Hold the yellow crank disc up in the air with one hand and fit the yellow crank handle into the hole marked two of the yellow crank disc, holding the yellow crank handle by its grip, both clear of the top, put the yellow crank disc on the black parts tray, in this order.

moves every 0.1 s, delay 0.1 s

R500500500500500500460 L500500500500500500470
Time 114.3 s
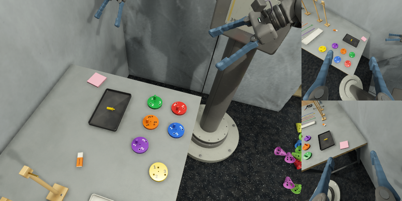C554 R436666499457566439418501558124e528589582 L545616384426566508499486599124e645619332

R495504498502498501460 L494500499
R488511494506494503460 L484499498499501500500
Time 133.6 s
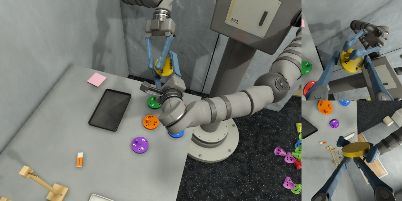C554 R498637383486553416588468466010e469631506 L506641395492513599560421515075e590635359

L500500500
hold
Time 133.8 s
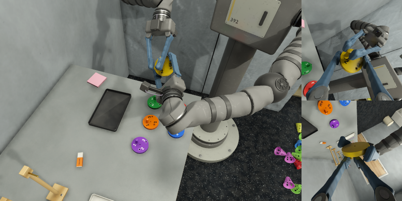C554 R498637383486553416588468466010e469631506 L506641395492513599560421515072e590635359

hold
R501501501500500501500
R502502502
R503505504499499500500
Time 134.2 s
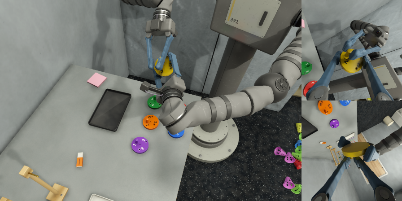C554 R498637383486553416589469466010e469631506 L507641395492513599560421515072e590635359

R505507505499497499500
R505508505498494497500
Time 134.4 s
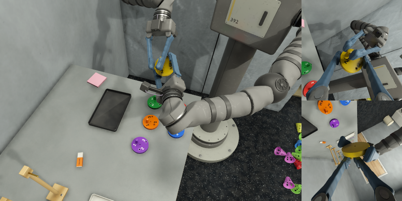C554 R498637384486552416589469466010e469631507 L507641396492513599559421515072e590635359

R506508505497492495500
R506508504496490492500
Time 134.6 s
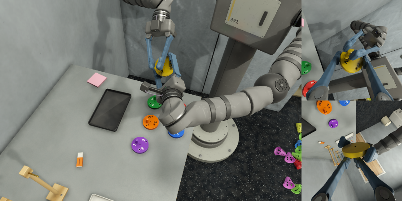C554 R498638384490550414590467470010e469632509 L507642396492513599559421515072e591635359

R506508505495489491500
R506507504495488492500
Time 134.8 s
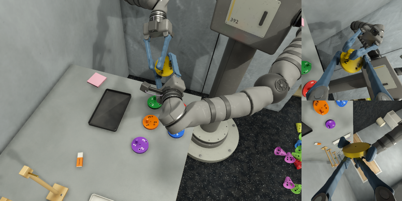C554 R499638384497548412590463476010e470634513 L507642396493513599559421515072e591636359

R505505503495489492500
R505505503497491494500
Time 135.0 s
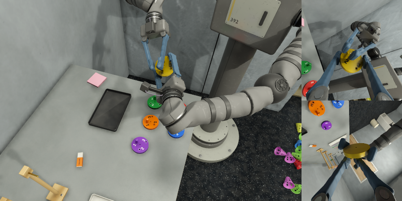C554 R499639385505544410589458484010e471635518 L507642396492513599559421515072e591636359

R504504502498493495500
R502502501
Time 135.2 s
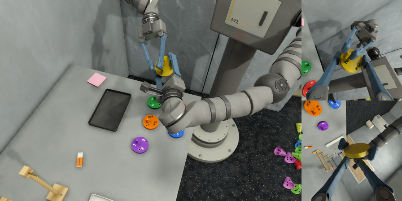C554 R499639385510542410589455490010e472635521 L507642396493513599559421515072e591636359

R500498498
R499496497
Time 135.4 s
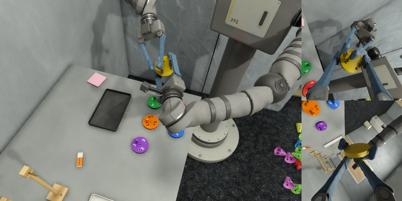C554 R499638385513541410588454492010e472635522 L507642396492513599559421515072e591635359

R498495496
R498496498500500499500
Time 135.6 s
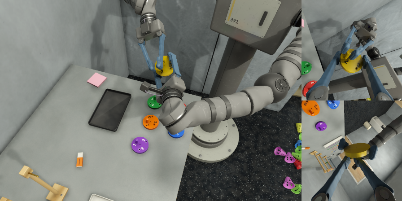C554 R499638384514541410588454492010e472635521 L507641395492513599560421515072e590635359

hold
hold
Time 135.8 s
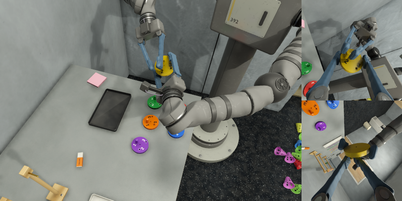C554 R499637384514541410588453492010e472635520 L506641395492513599560421515072e590635359

hold
L500501501500500500512
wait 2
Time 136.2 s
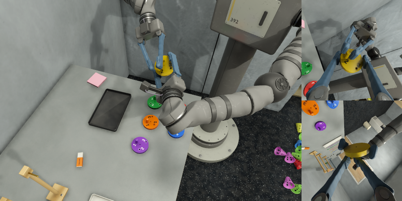C554 R499637384514541410588453492010e472635520 L506640395492513599560422515072e590634359

hold
hold
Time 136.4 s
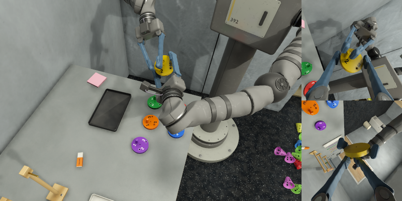C554 R498637384514541410588453492010e472635520 L506641395492513599560422515084e590634359

hold
L500500499498499499500
L499499498494496499500
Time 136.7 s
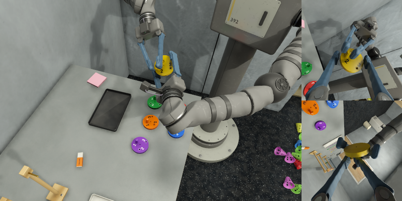C554 R498637384514541410588453492010e472635520 L506641395492513599560422515084e590635359

L498498495487492499500
L496496493481487499500
